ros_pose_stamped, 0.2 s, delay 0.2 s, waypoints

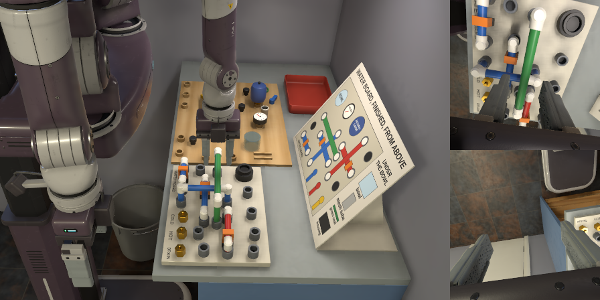R 94 -382 247, 0 0 -100, 0 100 0, 94. L 301 -37 152, 1 -4 -100, 100 -1 1, 42. Base. Camera 278 -832 828, 4 77 -63, 100 -2 4
right_pose: {position: {x: 0.0939, y: -0.3815, z: 0.2467}, orientation: {x: 0.000, y: -1.000, z: -0.001, w: 0.001}}
right_gripper: {position: 0.0940}
left_pose: {position: {x: 0.3008, y: -0.0370, z: 0.1520}, orientation: {x: 0.711, y: 0.703, z: -0.009, w: 0.017}}
left_gripper: {position: 0.0416}
base: {forward: 0.0000, left: 0.0000, turn_left: 0.000}

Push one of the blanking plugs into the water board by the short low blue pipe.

right_pose: {position: {x: 0.0939, y: -0.3811, z: 0.2467}, orientation: {x: 0.000, y: -1.000, z: 0.000, w: 0.001}}
left_pose: {position: {x: 0.3210, y: -0.0274, z: 0.1520}, orientation: {x: 0.711, y: 0.703, z: -0.008, w: 0.018}}
base: {forward: 0.0006, left: -0.0001, turn_left: -0.001}
